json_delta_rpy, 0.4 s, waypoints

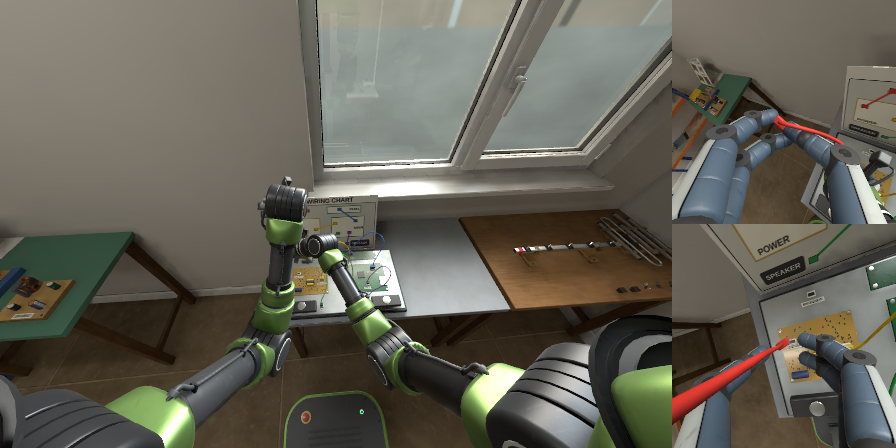R 615 106 923, 35 15 -93, -17 -96 -22, 30, tips 0 -24 145, 12 23 147, -12 23 146. L 608 161 1188, 52 65 -56, 39 -76 -52, 0, tips 0 7 142, 12 -15 148, -12 4 141. Base. Camera 113 -5 1668, 67 -5 -74, -7 -100 0

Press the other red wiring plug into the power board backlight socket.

{"right": {"position": {"x": 3.2, "y": 1.1, "z": -1.0}, "rotation": {"roll": -0.5, "pitch": 0.1, "yaw": 1.0}, "grip": 0.15, "thumb": {"thumb_x": 0.0, "thumb_y": 9.2, "thumb_z": -2.5}, "index": {"index_x": 0.0, "index_y": -7.7, "index_z": -2.0}, "middle": {"middle_x": 0.0, "middle_y": -7.2, "middle_z": -2.0}}, "left": {"position": {"x": 0.3, "y": -0.1, "z": 0.0}, "thumb": {"thumb_x": 0.0, "thumb_y": -23.7, "thumb_z": -14.6}, "index": {"index_x": 0.0, "index_y": 29.0, "index_z": -14.4}, "middle": {"middle_x": 0.0, "middle_y": 10.7, "middle_z": -6.9}}, "base": {"forward": 0.0, "left": 0.1, "turn_left": 0.0}}
